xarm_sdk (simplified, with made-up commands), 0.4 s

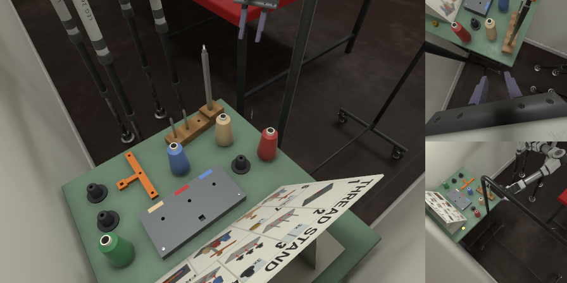R 738 17 1008, 10 -39 -92, -91 -40 7, 36. Base. Camera 1125 -518 1379, -46 42 -79, 73 68 -7
arm.set_servo_cartesian([738.3, 17.1, 1007.5, 175.5, -23.1, -64.7])
arm.set_gripper_position(278)
base.move(0.0, 0.0, 0.0)

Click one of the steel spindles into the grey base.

arm.set_servo_cartesian([701.7, 108.6, 956.0, 175.7, -8.0, -61.9])
base.move(-0.1, -0.1, 0.0)
